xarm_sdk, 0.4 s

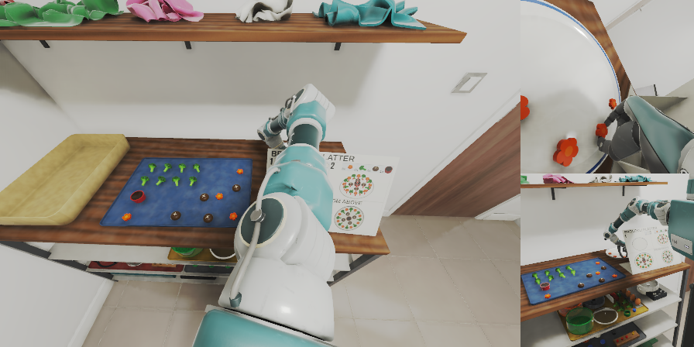R 78 -663 22, -8 40 -91, -98 -21 0, 12, tips 14 28 124, 15 66 125, 7 45 63, -10 43 56, -22 42 51. Base. Head -76 48. Camera 70 -83 641, 16 -65 -75, -97 -24 0
arm.set_servo_cartesian([77.5, -662.6, 21.6, -180.0, 23.9, -78.1])
arm.set_gripper_position(108)
arm.move_thumb(14.1, 27.9, 124.0)
arm.move_index(14.9, 65.6, 125.1)
arm.move_middle(6.6, 44.7, 62.7)
arm.move_ring(-10.4, 43.4, 55.8)
arm.move_little(-22.4, 42.1, 51.1)
base.move(0.0, 0.0, 0.0)
head.move(-75.9, 48.0)

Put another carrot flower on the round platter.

arm.set_servo_cartesian([77.8, -662.4, 34.8, -179.9, 23.9, -78.0])
arm.set_gripper_position(158)
arm.move_thumb(14.0, 22.6, 124.1)
arm.move_index(14.9, 70.6, 125.3)
arm.move_middle(6.6, 44.7, 63.7)
arm.move_ring(-10.6, 42.7, 56.2)
arm.move_little(-22.0, 42.1, 51.1)
base.move(0.2, 0.0, 0.0)
